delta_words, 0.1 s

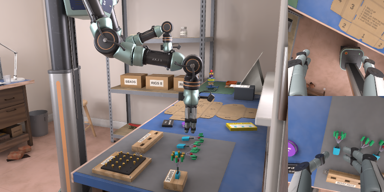R 162 333 929, -4 100 1, -12 1 -99, 34, tips 0 -26 145, 12 25 146, -12 25 146. L 142 180 1608, 0 100 0, -6 0 -100, 126, tips 0 75 145, 12 -74 147, -12 -74 147. Base. Camera 389, -1 22 98, 100 3 0

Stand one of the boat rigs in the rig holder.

R down 2 open 1t500500500i500500500m500500500 L right 0 tipaway 0 B500500500
